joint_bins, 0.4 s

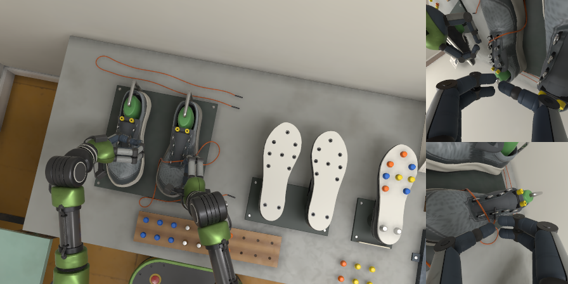R joints -25 8 92 16 -84 20, 593 45 107, 73 32 -60, 67 -19 72, 4, tips 0 -11 130, 12 10 130, -12 9 131. L joints 11 8 98 18 -73 -107, 612 176 165, 35 -78 -52, 47 63 -62, 3, tips 0 10 129, 12 -9 131, -12 -10 130. Torso joints 674. Base. Camera 489 -66 1452, 13 4 -99, 19 -98 -1

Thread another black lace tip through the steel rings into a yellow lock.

143 151 99 185 110 200 7 128 128 128 128 128 128 128 128 128 128 128 128 128 128 128 5 128 128 128 128 128 128 128 128 128 128 128 128 128
